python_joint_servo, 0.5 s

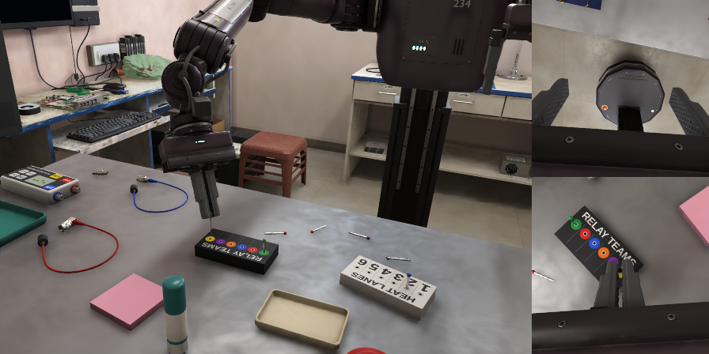R joints 99 41 -124 53 -36 35 75, 711 -336 71, 38 38 -84, 71 -70 1, 4. L joints 139 18 -128 90 -72 46 154, 513 116 266, 0 0 -100, 0 -100 0, 110. Torso joints 682. Camera 1259 -81 391, -88 -26 -40, -30 95 3
right.servo_j([1.728, 0.722, -2.170, 0.928, -0.631, 0.607, 1.311])
right.gripper.move(0.004)
left.servo_j([2.433, 0.309, -2.229, 1.568, -1.257, 0.807, 2.682])
left.gripper.move(0.110)
torso.move(0.682)

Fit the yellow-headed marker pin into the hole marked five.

right.servo_j([1.777, 0.670, -2.068, 1.089, -0.719, 0.451, 1.425])
right.gripper.move(0.000)
left.servo_j([2.432, 0.309, -2.229, 1.566, -1.257, 0.807, 2.681])
